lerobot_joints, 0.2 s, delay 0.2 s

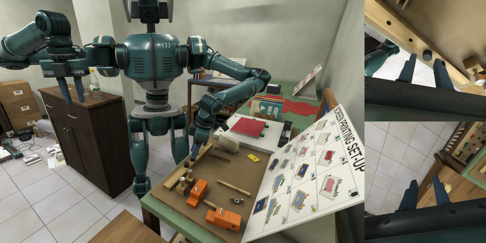R joints 95 63 -75 122 -78 105 -120, 367 -254 293, 1 0 -100, -1 100 0, 29. L joints 65 47 -84 109 -100 73 137, 396 134 64, -7 -25 -97, 97 -23 -1, 34. Torso joints 474. Base. Camera 932 11 450, -90 13 -42, 15 99 -1
{"right_j1.pos": 95.5, "right_j2.pos": 63.0, "right_j3.pos": -75.4, "right_j4.pos": 121.7, "right_j5.pos": -77.8, "right_j6.pos": 104.6, "right_j7.pos": -119.8, "right_grip.pos": 27, "left_j1.pos": 65.1, "left_j2.pos": 46.9, "left_j3.pos": -84.4, "left_j4.pos": 109.2, "left_j5.pos": -99.7, "left_j6.pos": 72.6, "left_j7.pos": 137.4, "left_grip.pos": 31, "t1.pos": 473.6, "forward.pos": 0.0, "left.pos": 0.0, "turn_left.pos": 0.0}

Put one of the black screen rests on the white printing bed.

{"right_j1.pos": 95.4, "right_j2.pos": 63.0, "right_j3.pos": -75.4, "right_j4.pos": 121.6, "right_j5.pos": -77.8, "right_j6.pos": 104.6, "right_j7.pos": -119.8, "right_grip.pos": 27, "left_j1.pos": 63.2, "left_j2.pos": 45.1, "left_j3.pos": -85.4, "left_j4.pos": 107.0, "left_j5.pos": -102.2, "left_j6.pos": 70.6, "left_j7.pos": 137.2, "left_grip.pos": 31, "t1.pos": 473.6, "forward.pos": 0.0, "left.pos": 0.0, "turn_left.pos": 0.0}
